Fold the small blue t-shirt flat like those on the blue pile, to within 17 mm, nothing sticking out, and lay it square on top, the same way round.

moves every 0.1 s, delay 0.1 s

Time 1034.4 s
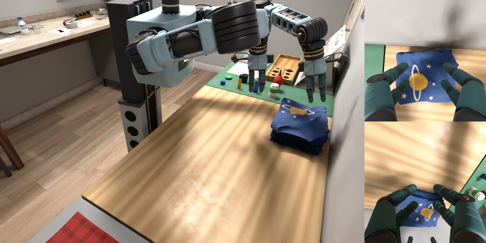C536 R572599444516599505521491597029t519477631i519522631m481523631r481477631e528531375 L624600428534592482452500412064t519540631i519460632m481460631r481540631e583546512

L517517496495500490500m500498500
L516519497495500491500
L514520497495500491500t500501500i500498500r500501500
L513522497496500492500
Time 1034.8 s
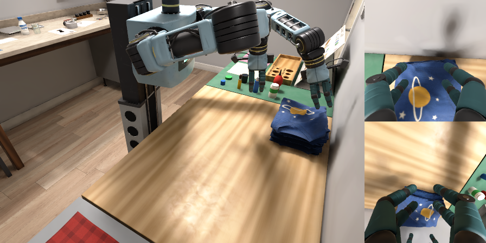C536 R572599444516599505521491597029t519477631i519522631m481523631r481477631e528531375 L630605427543587477452500412067t519542631i519459632m481458631r481542631e583549512

L511523498496500493500
L509524498497501494500
L507524499497500495500
L506522500498500496500
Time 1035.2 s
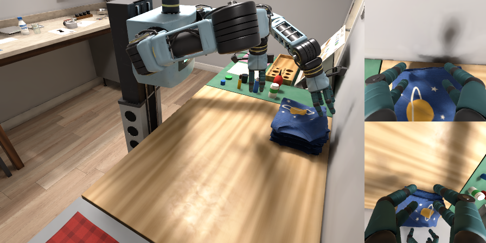C536 R572599444516599505521491597029t519477631i519522631m481523631r481477631e528531375 L635612426549583473452500412069t519543631i519457632m481458631r481542631e584553512

L504520500498500497500
L502514500
hold
hold
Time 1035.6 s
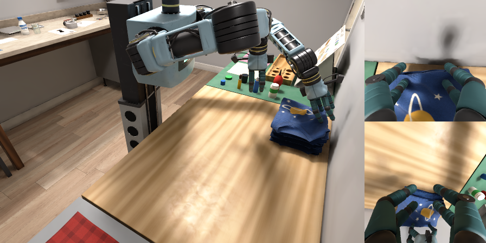C536 R572599444516599505521491597029t519477631i519522631m481523631r481477631e528531375 L637619426552580472452500412069t519543631i519457632m481458631r481542631e584557512

L499500501500500499500
hold
hold
hold
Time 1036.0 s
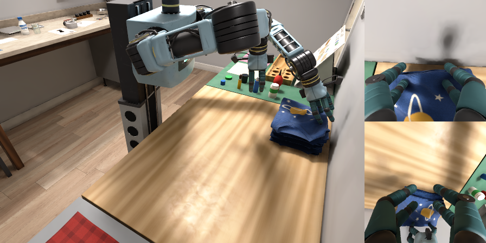C536 R572599444516599505521491597029t519477631i519522631m481523631r481477631e528531375 L637619426553580471452500412069t519543631i519457632m481458631r481542631e584557512

hold
L499500500
L499501500
L499502500
L499503500
L499503500
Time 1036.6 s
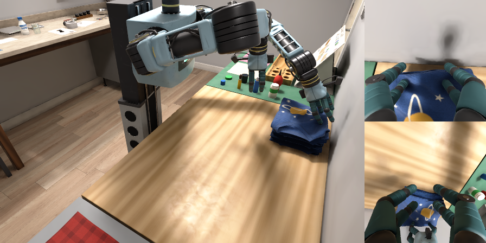C536 R572599444516599505521491597029t519477631i519522631m481523631r481477631e528531375 L637620426553580471452500412069t519543631i519457632m481458631r481542631e584557512

L499503500
L499503501
L499504501
L499504501
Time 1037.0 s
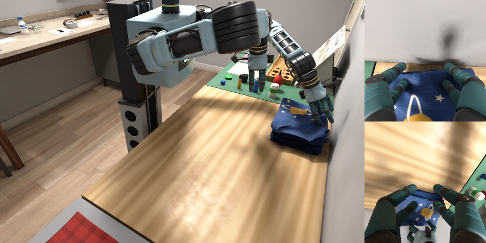C536 R572599444516599505521491597029t519477631i519522631m481523631r481477631e528531375 L637621426553580471452500412069t519543631i519457632m481458631r481542631e584558512

L499504500
L498504500
L498504500r500501500
hold
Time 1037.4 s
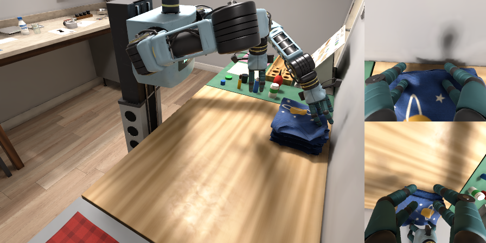C536 R572599444516599505521491597029t519477631i519522631m481523631r481477631e528531375 L637622426553580471452500412069t519543631i519457632m481458631r481542631e584558511

Lm500499500
hold
L499502500m500499499
hold
hold
L499502501
hold
hold
L499502500m500500501r500502500
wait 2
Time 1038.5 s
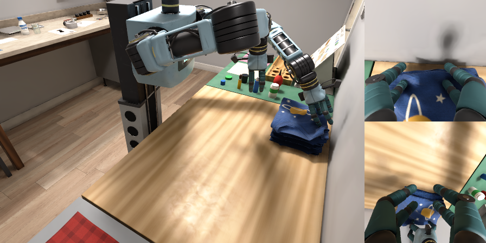C536 R572599444516599505521491597029t519477631i519522631m481523631r481477631e528531375 L637623426553580471452500412069t519543631i519457632m481457631r481543631e584559512

hold
Lm500499500
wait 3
L499496500
L498492500
L497487499501500501500
L496483498r500501500
L494479497501500501500
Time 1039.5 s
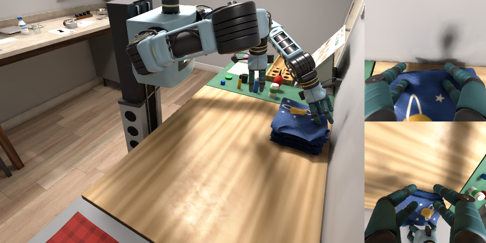C536 R572599444516599505521491597029t519477631i519522631m481523631r481477631e528531375 L637621426553580471452500412069t519543631i519457632m481457631r481543631e584558512

L493477495r500499500
L491477492501500501500
L488478488
L487479486501500502500
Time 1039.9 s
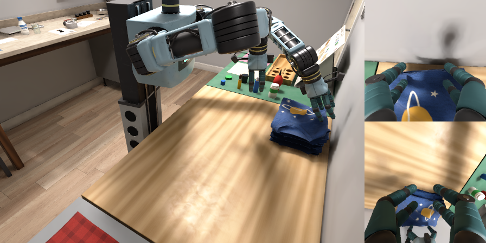C536 R572599444516599505521491597029t519477631i519522631m481523631r481477631e528531375 L635614424552581472452500412069t519543631i519457632m481457631r481543631e583554510

L486482485
L489487489
hold
hold
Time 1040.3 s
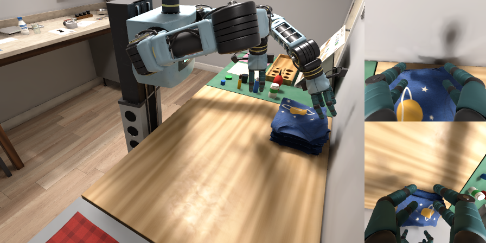C536 R572599444516599505521491597029t519477631i519522631m481523631r481477631e528531375 L631609419550582473452500412069t519543631i519457632m481457631r481543631e583552507

hold
hold
L500503499499501499500
L501508497498501498500
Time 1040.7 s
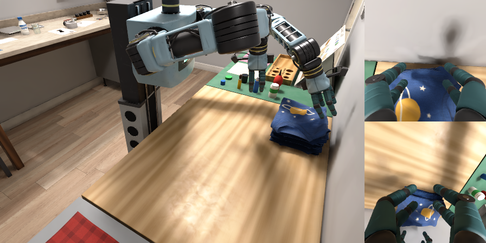C536 R572599444516599505521491597029t519477631i519522631m481523631r481477631e528531375 L631608419550582473452500412069t519543631i519457632m481457631r481543631e583552507

L502513496498500497500
L502516495498500497500
L501519495
L500521496499500498500
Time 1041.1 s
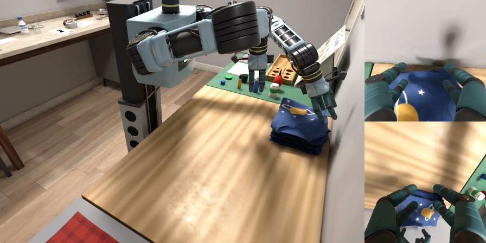C536 R572599444516599505521491597029t519477631i519522631m481523631r481477631e528531375 L632612418552580471452500412069t519543631i519457632m481457631r481543631e583554507

L499520497499500498500
L499518499499500498500
L499513500
hold
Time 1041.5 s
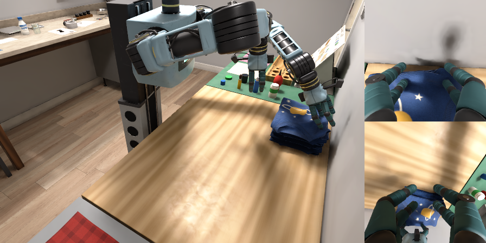C536 R572599444516599505521491597029t519477631i519522631m481523631r481477631e528531375 L632619417554579470452500412069t519543631i519457632m481457631r481543631e583558505

hold
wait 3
L499500500
L499501500
L499502500
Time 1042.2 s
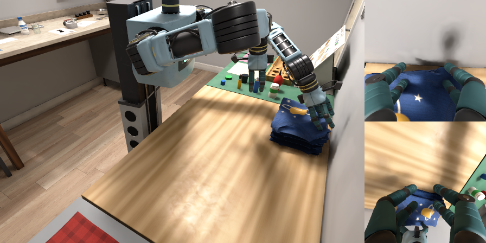C536 R572599444516599505521491597029t519477631i519522631m481523631r481477631e528531375 L632620417554579470452500412069t519543631i519457632m481457631r481543631e583558505

L499503501
L498503501
L498504501
L499504500m500501500
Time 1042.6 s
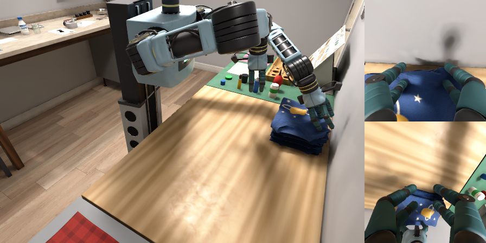C536 R572599444516599505521491597029t519477631i519522631m481523631r481477631e528531375 L632621417554579470452500412069t519543631i519457632m481457631r481543631e582559505

L499504500
L499503500
L499503500
L499503500
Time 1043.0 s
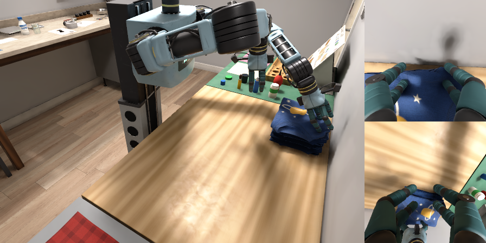C536 R572599444516599505521491597029t519477631i519522631m481523631r481477631e528531375 L632622417554579470452500412069t519543631i519457632m481457631r481543631e582559504

hold
L499502501
hold
hold
L499502500m500499500
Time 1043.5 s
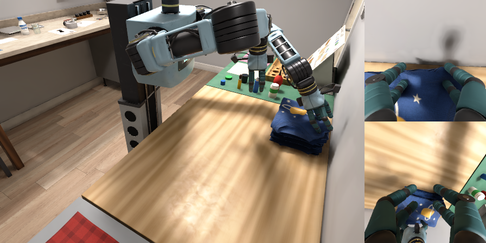C536 R572599444516599505521491597029t519477631i519522631m481523631r481477631e528531375 L632623417554579470452500412069t519543631i519457632m481457631r481543631e582560504

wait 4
L500502501
hold
hold
hold
L499497501m500500501
L499494501499499501500
L499490501
L498486501500499502500
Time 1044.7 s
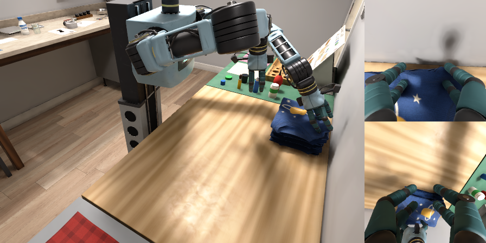C536 R572599444516599505521491597029t519477631i519522631m481523631r481477631e528531375 L632622417554579470452500412069t519543631i519457632m481457631r481543631e582559504

L498482501501500502500
L497479502501500503500t500502500i500499499m500499499r500501500
L496476503502500503500
L495472505502500504500t500505500i500496499m500495499r500505500
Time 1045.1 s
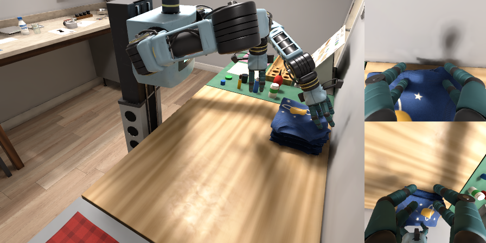C536 R572599444516599505521491597029t519477631i519522631m481523631r481477631e528531375 L632618417552580471452499412070t519543631i519457631m481457632r481543631e583557505

L493470508504500506500i500496500m500496500
L490468511505500508500t500505500i500494500m500495500r500506500
L487467513505500510500t500505500i500494500m500495500r500505500
L485467515505500510500t500505500i500494500m500494500r500505500
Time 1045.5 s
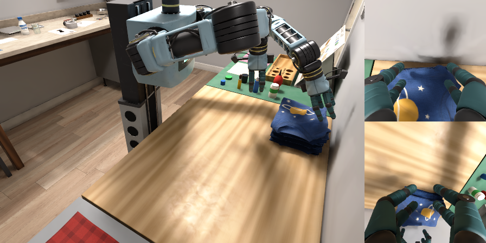C536 R572599444516599505521491597029t519477631i519522631m481523631r481477631e528531375 L630609419548584474453500412079t519548631i519453631m481453631r481547631e583553507

L484469516505500510500t500506500i500493500m500493500r500507500
L483471516506500510500m500494500
L482473516505500509500t500507500i500493500m500492500r500508500
L482475516505500509500
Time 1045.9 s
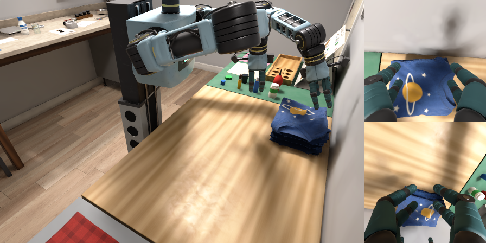C536 R572599444516599505521491597029t519477631i519522631m481523631r481477631e528531375 L625600424539590478453499412093t519555631i519446631m481446631r481554631e583548509

L482478515504500508500t500507500i500493500m500493500r500507500
L483481513504500507500
L487486509503500505500
hold
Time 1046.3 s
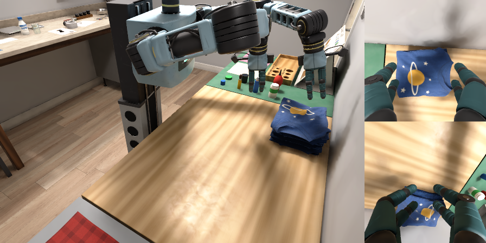C536 R572599444516599505521491597029t519477631i519522631m481523631r481477631e528531375 L620593428531593482453499412108t519562631i519438631m481438631r481562631e583544512

hold
hold
hold
R494496497t500494500i500507500m500506500r500494500e495495496 L497496507t500501500i500499500m500499500r500501500
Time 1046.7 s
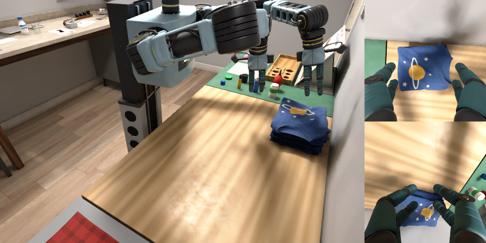C536 R572599444516599505521491597029t519477631i519522631m481523631r481477631e528531375 L618591429528595484453499412110t519563631i519437631m481437631r481563631e582543512

R489493493e490490493 L495493514501500499500t500502500i500498500m500498500r500502500
R484490489t500488500i500513500m500513500r500487500e485487489 L492490522500500498500
R481488486t500495500i500505500m500506500r500495500e483488486 L490488526i500498500m500498500r500502500
R479487484t500486500i500514500m500515500r500485500e481490483 L490487529499500498500
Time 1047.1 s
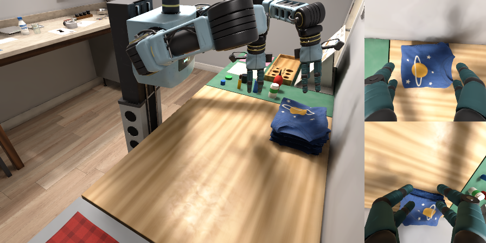C536 R568597441516599505521491597049t519467631i519532631m481532631r481468631e524527372 L616588435530594484453500412112t519565631i519435631m481435631r481565631e583542518

R478486482t500495500i500505500m500506500r500494500 L490486531499500498500t499501500
R477487481t500485500i500516500m500516500r500484500 L489485533499500498500
R476487480t500495500i500506500m500505500r500495500 L488485535499500498500
R476488479t500485500i500516500m500515500r500485500 L488486536499500498500
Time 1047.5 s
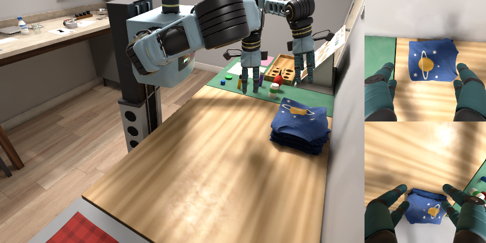C536 R562593435516599506521491597073t519455631i519544631m481544632r481456631e518525366 L614584445532593482452500412112t518566631i519434631m481434631r481566631e582540529

R476488479t500495500i500506500m500506500r500494500 L488486536499500498500
R477489479t500486500i500515500m500515500r500485500 L489487535499500498500
R478490479t500494500i500507500m500507500r500493500 L489488534500500498500
R480491480t500489499i500512499m500512499r500488499 L490489533500500498500
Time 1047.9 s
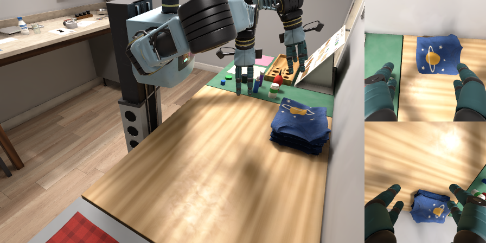C536 R555589430516599506521491597095t519444632i519555632m481555632r481445632e512525360 L611580454534592481452500412112t518566631i519434631m481434631r481566631e580540538

R482492481m500507499 L490490531500500498500
R483493483t500493500i500508500m500508500r500492500 L491491529499500498500
R485494485i500504500m500504500 L492492525
R490496489 L494494517
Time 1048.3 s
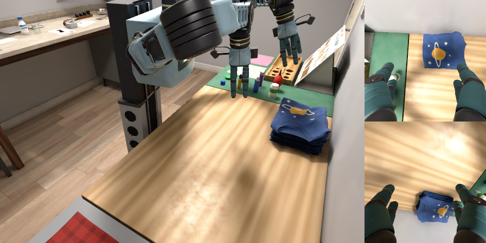C536 R550587424516599506521491597111t519434631i519565631m481565631r481435631e504526355 L608577464537591480452500412112t518566631i519434631m481434631r481566631e576541548

R494498494
hold
hold
hold
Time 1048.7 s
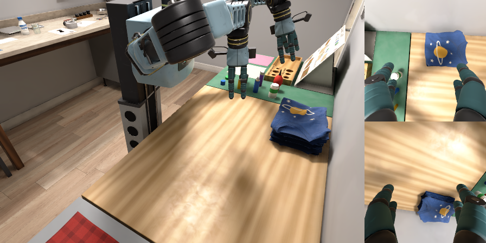C536 R548586421516599505521491597111t519434631i519566631m481566631r481434631e501527353 L607576467537591480452500412112t518566631i519434631m481434631r481566631e574541552

L499500501
hold
R503501500500496499500
R509502499500493498500
R514503499500489498500
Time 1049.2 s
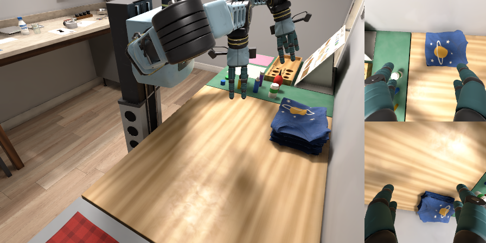C536 R549586421516599506520491598111t519434631i519566631m481566631r481434631e501527353 L607576467537591480452500412112t518566631i519434631m481434631r481566631e574541552

R516504499500487497500
R518505499500486497500
R520505499500485496500
R521506499501484496500
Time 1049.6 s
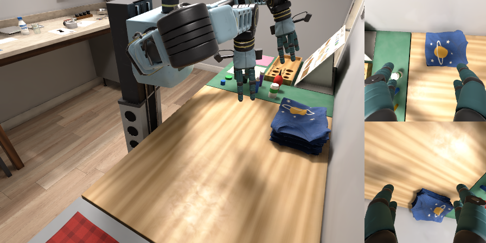C536 R555588421518598508504491600111t519434631i519566631m481566631r481434631e503530353 L607576467537591480452500412112t518566631i519434631m481434631r481566631e574541552

R523507498501484496500
R525508497501483496500e508507501
R526508497500483496500
R528509497500482495500
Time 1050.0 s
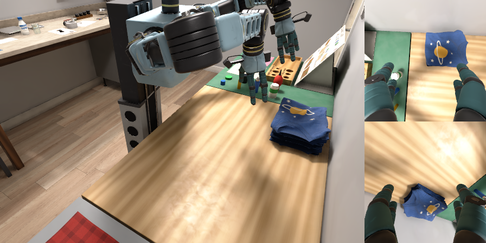C536 R562590421519597512488490599111t519434631i519566631m481566631r481434631e505532353 L607576467537591480452500412112t518566631i519434631m481434631r481566631e574541552

R529509497500481495500
R530510497500481495500
R532511496500480495500
R536512495500479495500
